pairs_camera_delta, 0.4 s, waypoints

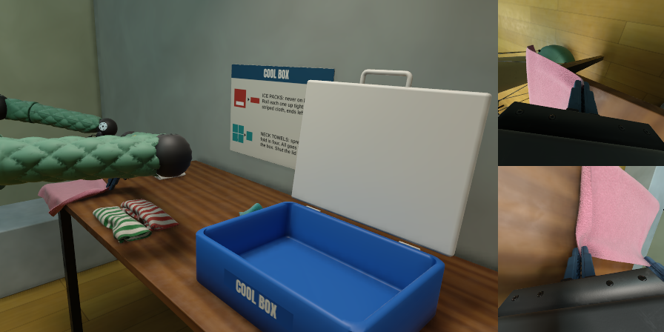R -549 79 1479, -50 81 32, -82 -56 15, 4. L -704 26 1646, -35 94 -4, 66 28 70, 3. Camera 525, 3 -96 -27

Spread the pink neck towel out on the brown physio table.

R: position x=+35 y=-5 z=+32 rotation rx=+1.6 ry=+0.8 rz=-1.8 grip=+2 | L: position x=+34 y=-5 z=+32 rotation rx=+0.9 ry=+0.3 rz=-0.6 grip=-1
